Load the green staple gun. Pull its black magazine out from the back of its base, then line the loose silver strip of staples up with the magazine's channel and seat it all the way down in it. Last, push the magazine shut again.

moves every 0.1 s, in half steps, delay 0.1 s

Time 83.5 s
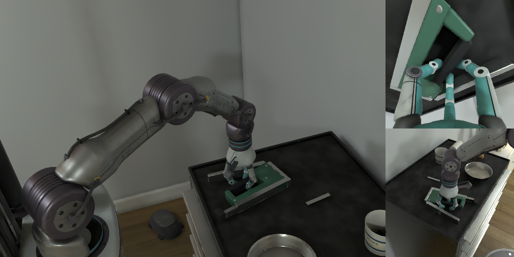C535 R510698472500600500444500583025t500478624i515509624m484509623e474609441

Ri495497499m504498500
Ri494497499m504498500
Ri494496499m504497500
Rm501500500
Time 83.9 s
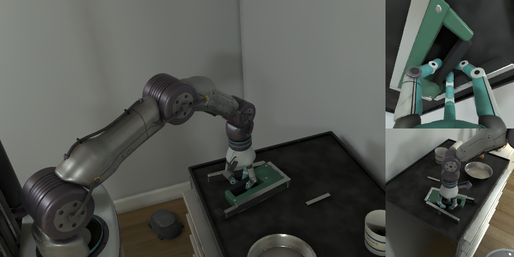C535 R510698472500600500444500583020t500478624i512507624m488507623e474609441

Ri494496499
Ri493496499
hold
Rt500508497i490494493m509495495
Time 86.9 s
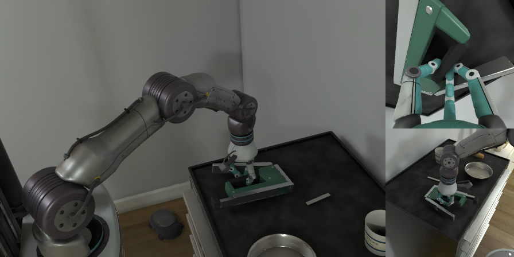C535 R512695473500600500464500593008t500477623i504502622m496503620e473608441

R504494499501532498500i478479476m518484482
R504494501500532500500i478479476m518484482
R506494501500532500500i479479476m518484482
R506494501500532500500t500532479i479479476m517483482
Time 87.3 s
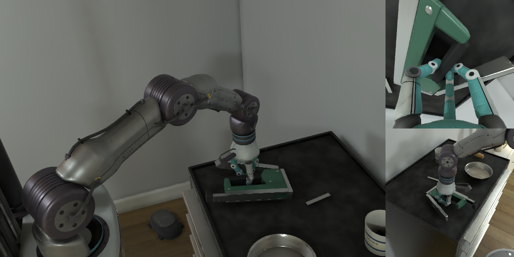C535 R514695474500600500490500599008t500477623i504502622m496503620e474610441

R504496501500532500500i479479476m517483482
R504496499500532500500i479479476m517483483
R506494499500532498500i479479476m517483483
R506494501500532498500i480479476m516483483
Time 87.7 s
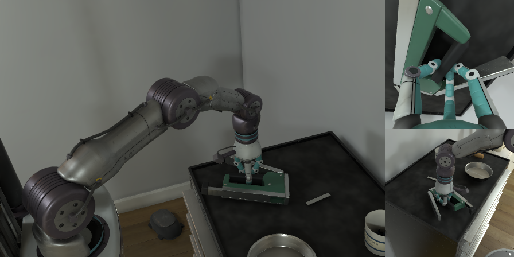C535 R515695475500600500514500599008t500477623i504502622m496503620e475613441

R504494501500532500500i480479476m516483483
R504494499500534500500i480478477m516483484
R504494501500534500500t500533479i480478477m516483484
R504494501500532500500i481478477m515483484
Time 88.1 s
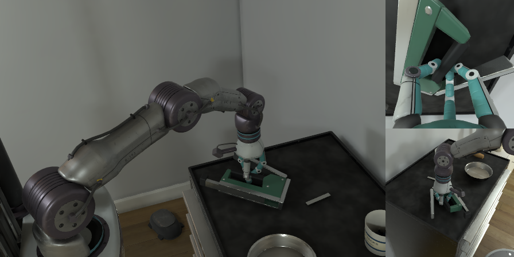C535 R517695475500600500535500594008t500477623i504502622m496503620e475615441

R504494499500532500500i480477476m522488480
R506494499500532500500i480477476m522488479
R506494499500532500500i481477476
R504494499501530498500i481477477
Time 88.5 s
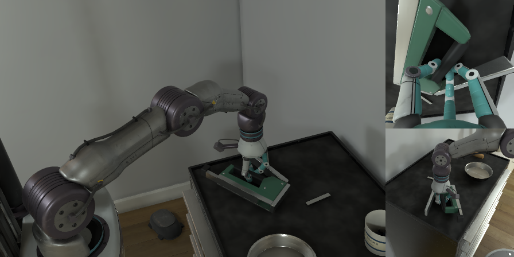C535 R518695476500600500557500582008t500477623i504502622m496503620e476617441

R502490500505530495500i481477477m522487479
R500484500510524489500i481477478
R497478497515516484500i482477478m522487479
R494474493518508479500i482477478
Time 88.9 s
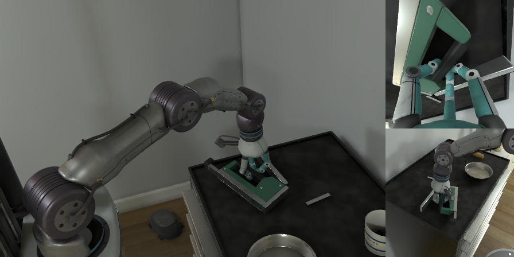C535 R519694477506600505571492570008t500477623i504502622m496503620e475614441

R494472491519502477500i482477478m522486478
R494474491521500475500i483477479m522486478
R494474491521500475500i483477479m522486478
R496476491517500477500i483477480m522486478
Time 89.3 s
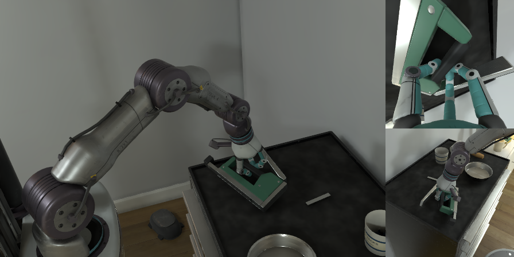C535 R519689477527594522569466564008t500477623i504502622m496502620e470597437

R496480493516500480500i482476478m522488479
R498484492513500485500i481477478m525486475
R499486494507500488500i481477478
R499490494504498493500i481477479
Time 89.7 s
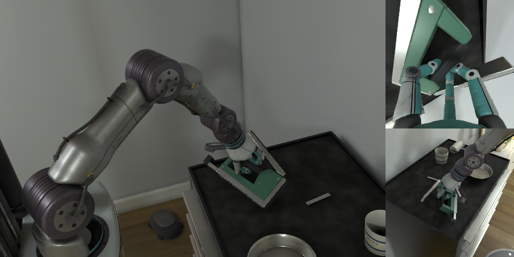C535 R518686476537587531564451560008t500477623i504502622m496502620e468592435

R499492494i482477479
R501494494500500500500i483476479m522488479
Ri482477479m525486475
Ri482477479
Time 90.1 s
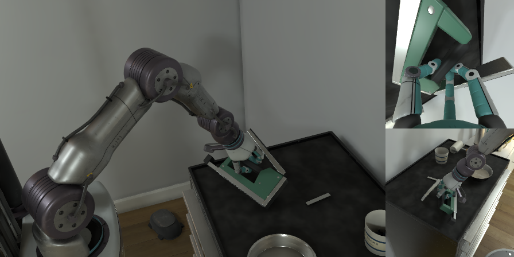C535 R518686477538587532563450560008t500477623i504502622m496502620e468592435

Ri482477479
Rt500533478i483476479m523488479
R500494492i483477479
R502494489i482477479m525486475
Ri482477479
Ri483477480
R501494494500500500500i483477480
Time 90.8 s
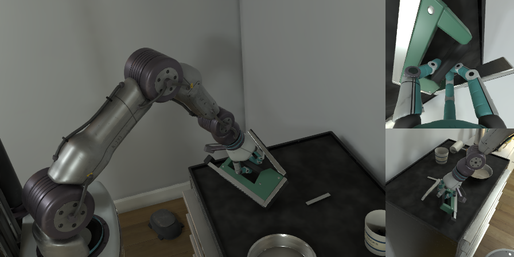C535 R519686476539587532563450560008t500477623i504502622m496502620e468592435

Ri484477480m523488478
R501492494503500495500i484477480
R498490492508500490500i484477480m523487478
R496488491513500485500i483478480m525486475
R496484491516500480500i483478480
R496484491519500477500i484477480m523488478
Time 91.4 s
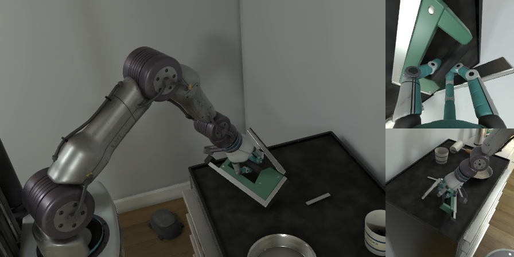C535 R519685476544582537559443556008t500477623i504502622m496502620e468591434

R496484491519500475500i483478480m525486475
R496486491517500477500i483478480
R496488493516500480500i483478480
R496490493516500480500i484478481
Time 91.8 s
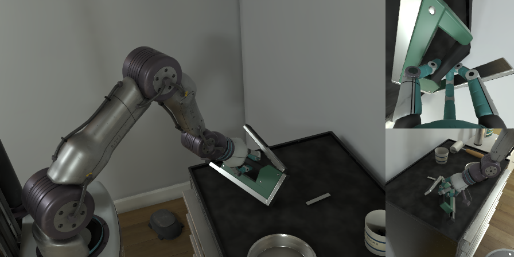C535 R518682475557567547548426547008t500477623i504502622m496502620e468591434

R498492492516500480500i484478481
R498492492516500480500i484478481
R496494493517500477500i484478481
R496494493518500479500i484478481
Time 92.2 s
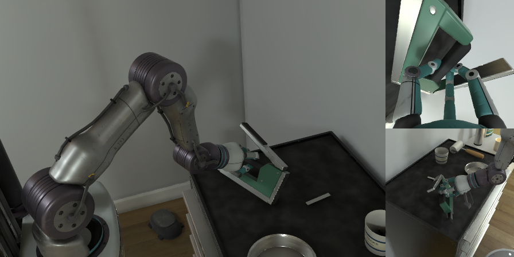C535 R518681475566552555536414537008t500477623i504502622m496502620e470595436

R498494492514500482500i484478481
R498496492514500480500i484477481
R496498493517500477500i484477481
R496498493519500477500i484477481
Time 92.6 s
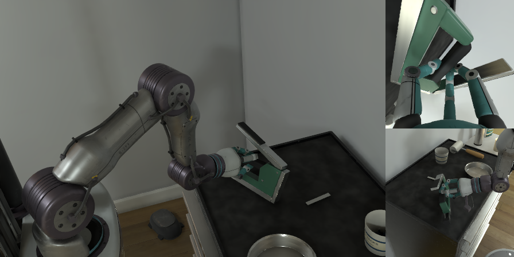C535 R517681475572535560523406526008t500477623i504502622m496502620e473604438

R499500494521500475500i484477481
R499502494519500475500i484477481
R496502493515500478500i484477481
R496500493512500483500i485477481
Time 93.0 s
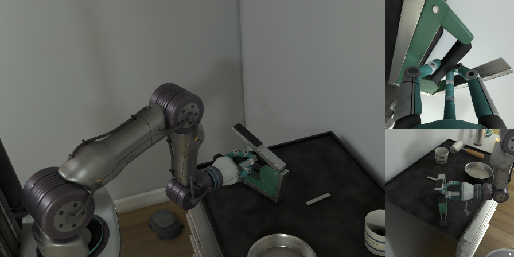C535 R517681474577510563504401511008t500477623i504502622m496502620e476620441

R497500495509500488500i485477481
R499498496506500492500i485477481
Rt499533478i485477481
Rt499533478i485477481
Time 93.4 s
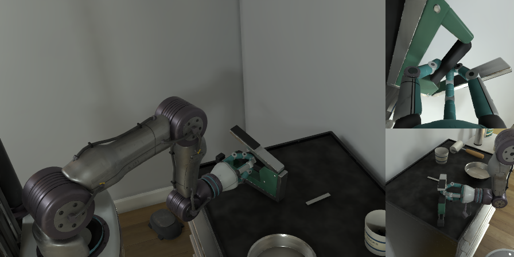C535 R517682474577500564497400504008t500477622i504502622m496502620e477624442

Rt499533478i485477481
Rt499533478i485477481
R497498497499500496500t499533478i485477481
R497504497497500495500t499533478i485477481
R499506496497500495500t499533478i485477481
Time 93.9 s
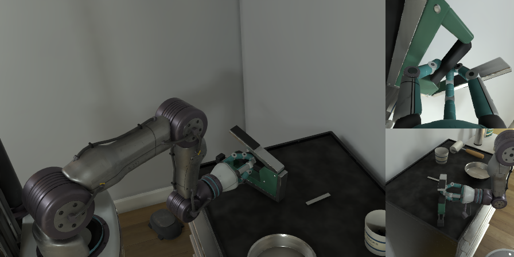C535 R517682474577499564495400505008t500477622i504502622m496502620e477625442

R499506496497500495500t499533478i485477481
Rt499533478i485477481
R499500496500500498500t500532480i472484469m523488480
hold
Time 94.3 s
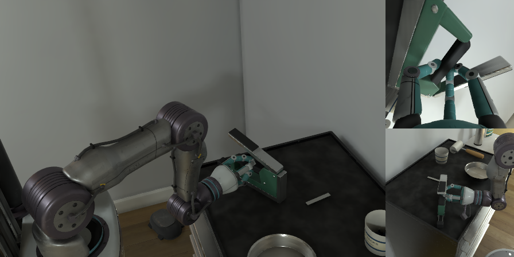C535 R516684474577498564492401507008t500477622i504502622m496502620e477627442

Rt500532482m524486475
Rt500529484
Rt500497499
Rt500488500
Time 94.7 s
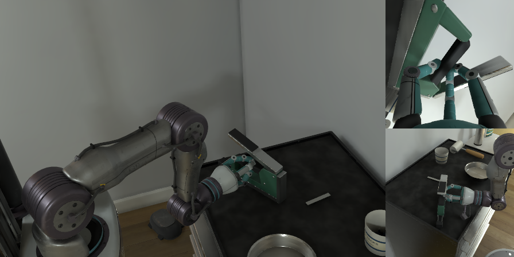C535 R516684474577498564492401506008t500476622i503502622m496502619e477628442

R499498496t500486499
Rt500488499
Rt500499500
Rt500505501
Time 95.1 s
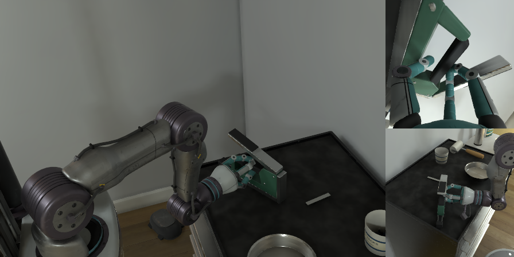C535 R516683474577498564492401506016t500463621i503502621m496502619e477628442

Rt500510502
hold
hold
hold
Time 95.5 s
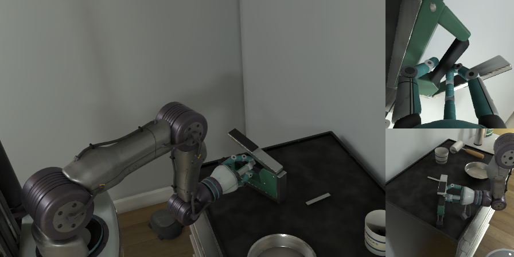C535 R516683474577498564492401506010t500473624i503502621m496502619e477628442

hold
Ri487492489m508496495
Ri508505501m489507504
hold
Ri509505501m489507503
Ri510506502
Ri509505502
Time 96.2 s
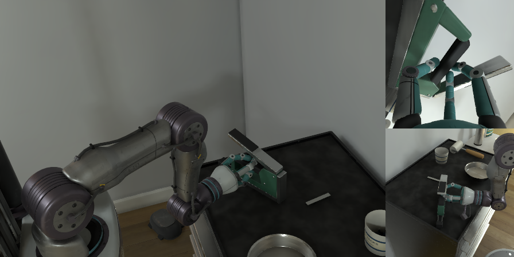C535 R516684474577498564492401506022t500473624i510506622m487507623e477628442

Ri505503501
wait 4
R500498498
hold
hold
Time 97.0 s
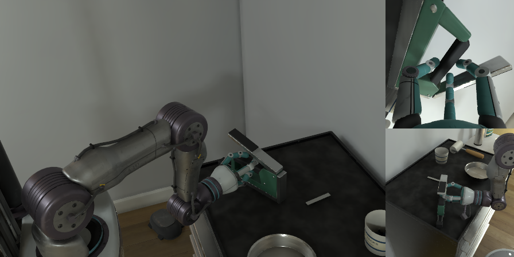C535 R516684474577498564492401506030t500473624i517510623m484509623e477628442

hold
R494502491
R484502483500500502500
R476500477499500502500
R476496475495500505500
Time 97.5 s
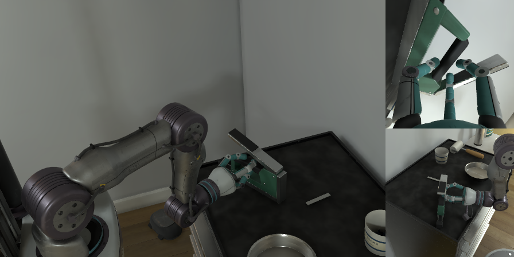C535 R514684472577499564493400507030t500473624i517510623m484509623e477628442

R480488478491500512500
R488478482486500518500
R492470483481502523500
R496468484480502527500
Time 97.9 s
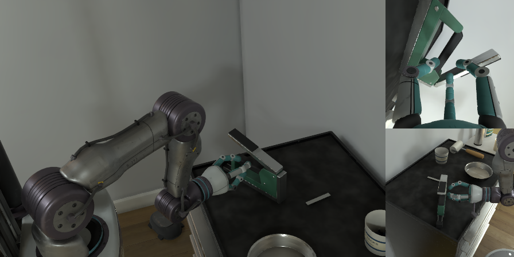C535 R510681468576516563506402517030t500473624i517510623m484509623e476616441

R497468486478502528500
R499468486478502528500
R501468487478502528500
R502470489478502530500
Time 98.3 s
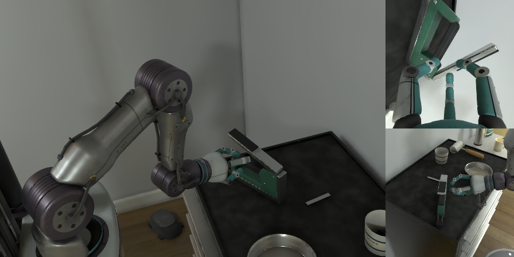C535 R510675466572538558524408531030t500473624i517510623m484509623e472599436

R504472489476502530500
R506472490476502528500
R506472490476500528500
R506474490476500530500
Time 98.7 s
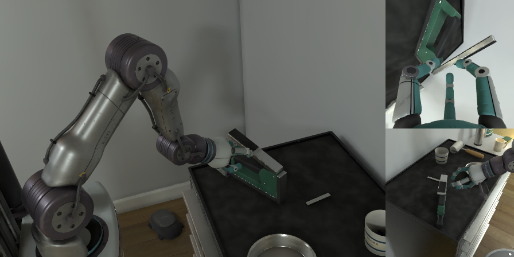C535 R510670465562562548543422545030t500473624i517510623m484509623e463581428

R506476492476502530500
R509478494476502530500
R513480495476500530500
R516482496476500530500
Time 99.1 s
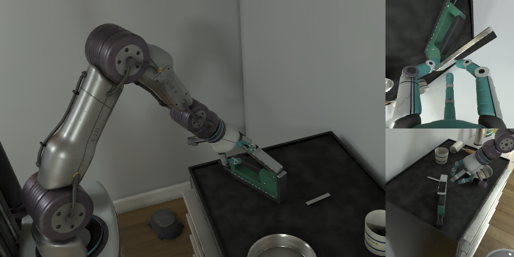C535 R511665464547581535558442557030t500473624i517510623m484509623e457573422

R522488499476502530500
R530492503478502530500
R541500509478500528500
R548506511478500528500
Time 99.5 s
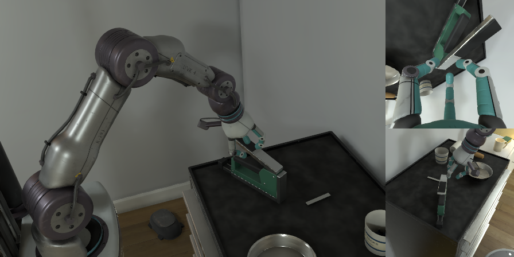C535 R516662464528594520569466564030t500473624i517510623m484509623e460576424

R548510513482500527500
R544508512485500522500
R533506509490500517500
R522502505492500510500
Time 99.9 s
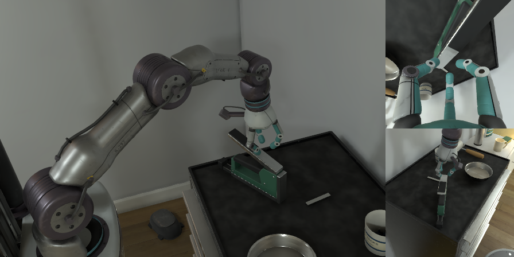C535 R526665468508600505573490567030t500473624i517510623m484509623e475598432

R508498500497500505500
R501498498
hold
hold
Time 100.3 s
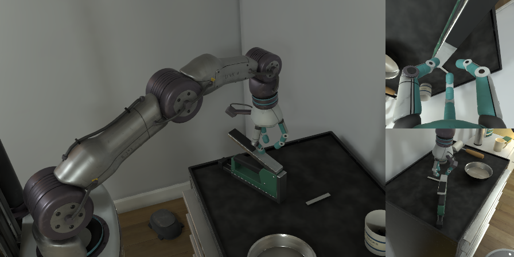C535 R528665468506600504573493568030t500473624i517510623m484509623e477603433

hold
hold
R498498499
R496498499
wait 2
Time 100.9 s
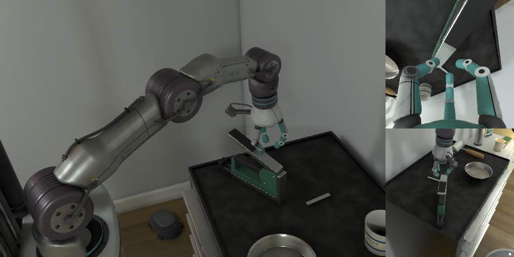C535 R527665468506600504573493568030t500473624i517510623m484509623e477603433

hold
Rt500485500
hold
hold
Rt500495499
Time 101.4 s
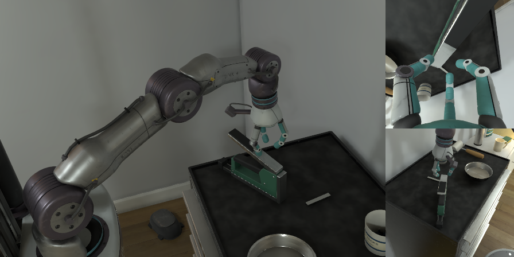C535 R527665468506600504573493568039t500460624i517510623m484509623e477603433

hold
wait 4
R498516499500498502500
R498532499499498502500
R500542498499500502500
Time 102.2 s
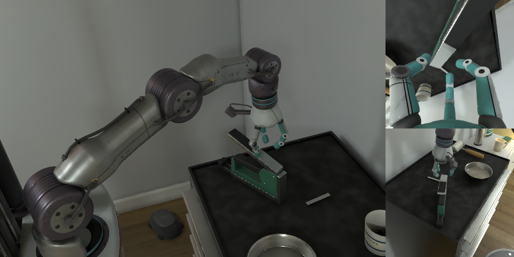C535 R527667468505600504573494568040t500458623i517510623m484509623e477605434

R499544496499500502500
R497544497499500502500
R497542497499500502500
R497538497499500502500
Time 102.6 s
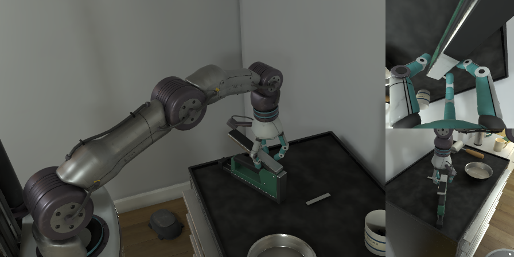C535 R527676468504600502573496568040t500458623i517510623m484509623e478609435

R497532495499500502500
R494522493499500504500
R492514492497500505500
R494506493
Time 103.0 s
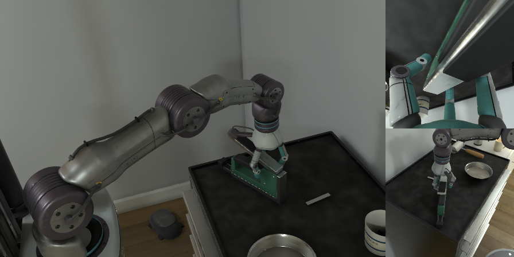C535 R527684468501600500573499568040t500458623i517510623m484509623e480615436

hold
hold
hold
Rt500517500
Rt500516502
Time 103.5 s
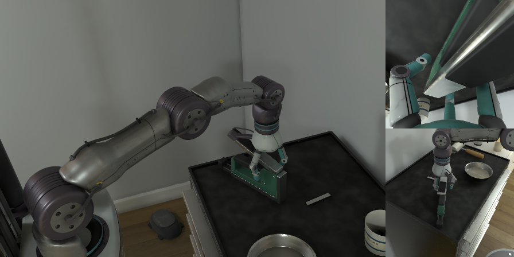C535 R526684467500600500573500568040t500458623i517510623m483510623e480615436

Rt500516502
Rt500516500
Rt500518498i499500500
Rt500521495i498499499m501499500
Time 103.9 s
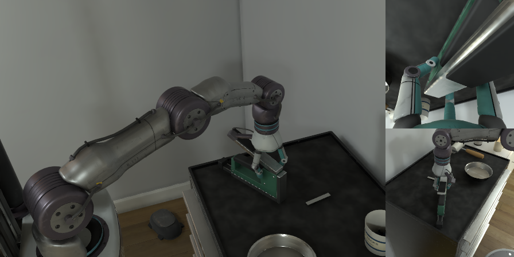C535 R526684467500600500573500568031t500473626i517510623m483510623e480615436

Rt500519495m503498500
Ri496498498m504498499
Ri495497498m506497498
Rm507496497
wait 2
R500488498501498498500
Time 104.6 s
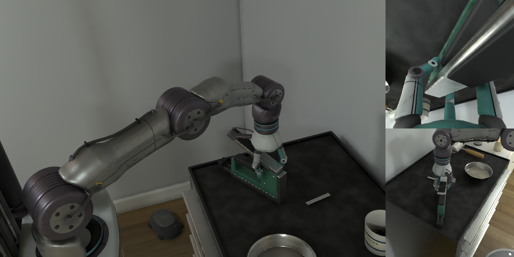C535 R526684467500600500573501568030t500475627i517510623m483510624e480615436

R497478497501494498500
R499476496502486500500
R499482496500476500500
R499490494500468500500
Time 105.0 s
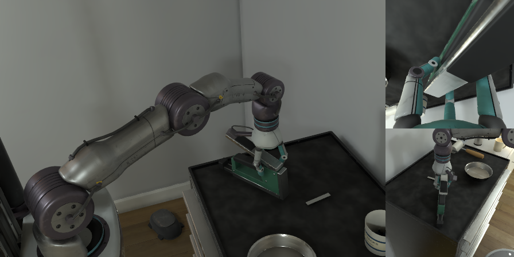C535 R526681467500600500567500574030t500475627i518510624m483510624e479613435

R497492495500464500500
R499488494500464500500
R499490496500464500500
R499494496500464500500
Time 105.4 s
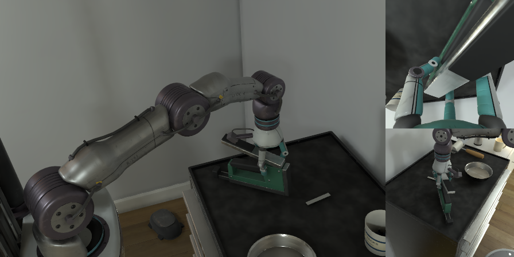C535 R527680467500600500546500589030t500475627i518510624m483510624e479613435

R497494495500462500500
R499494494500462500500
R499494494500464500500
R499494496500464500500
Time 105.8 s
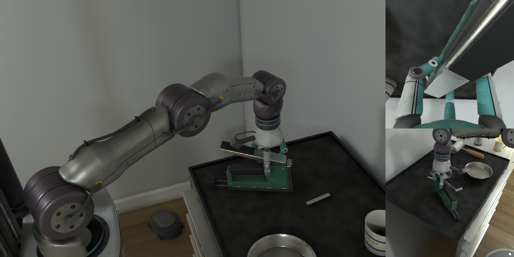C535 R527680467500600500519500598030t500475627i518510624m483510624e480613435

R499494496500464500500
R499494494500464500500
R497494495500464500500
R497494495500464500500
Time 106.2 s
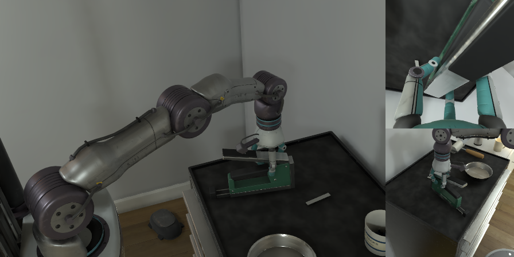C535 R528680466500600500492500600030t500475627i518510624m483510624e480614435

R499494494500462500500
R499494494500462500500
R499494496500464500500
R499494496500468500500
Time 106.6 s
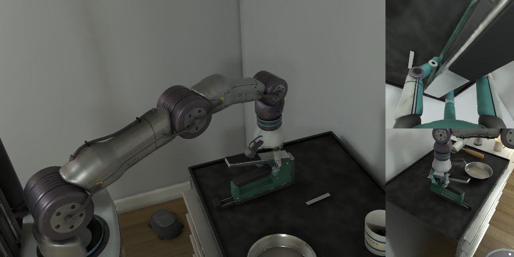C535 R528680466500600500464500593030t500475627i518510624m483510624e480614435

R499496494500472500500
R497502495500478500500
R497506495500486500500
R497510497500492500500
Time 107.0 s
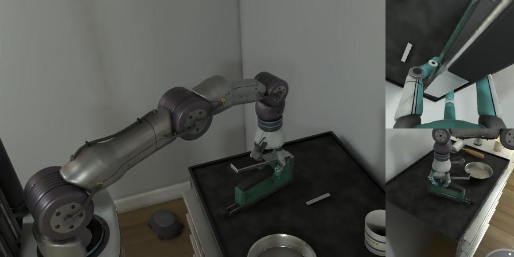C535 R528681466500600500447500585030t500475627i518510624m483510624e480615435

R497510497
R497506497
hold
R497498495i499499500m502499499
